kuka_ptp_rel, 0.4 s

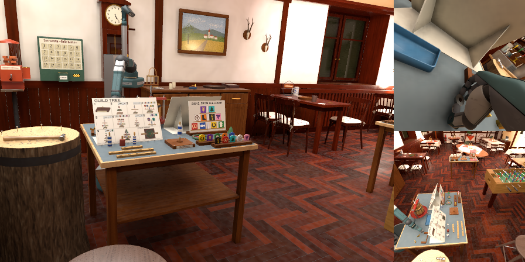R joints 81 75 75 -6 0, 175 -654 766, 0 0 -100, 15 -99 0, 13, tips 17 27 107, 17 67 108, 6 44 74. Torso joints 724. Base. Camera 1008 -2580 1311, -11 96 -25, 99 13 5

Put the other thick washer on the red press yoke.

GRIP(7.9)
SET_thumb({thumb_x 0.0, thumb_y 1.5, thumb_z 0.0})
SET_index({index_x 0.1, index_y -4.4, index_z 0.3})
